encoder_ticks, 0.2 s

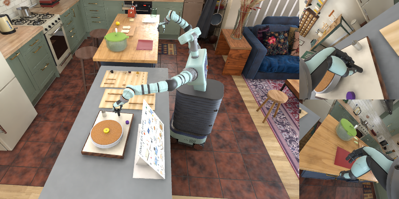R joints 114 91 -50 103 135 -130 96, 497 -328 325, 0 -1 -100, 98 -20 0, 37, tips 13 14 105, 20 64 106, 5 64 106. L joints 115 99 -115 56 122 -58 34, 541 698 113, 3 -4 -100, -77 -63 1, 12, tips 13 -26 104, 20 -50 106, 5 -50 106. Torso joints 143. Base. Camera 42 1523 1089, 22 -70 -68, -95 -30 1
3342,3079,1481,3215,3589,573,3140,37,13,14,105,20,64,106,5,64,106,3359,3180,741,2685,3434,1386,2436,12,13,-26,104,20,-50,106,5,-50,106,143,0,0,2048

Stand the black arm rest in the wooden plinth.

3342,3079,1480,3215,3589,572,3140,38,13,15,105,20,64,105,5,65,106,3354,3181,739,2690,3432,1394,2437,0,14,-32,103,20,-46,104,5,-48,105,143,0,0,2048
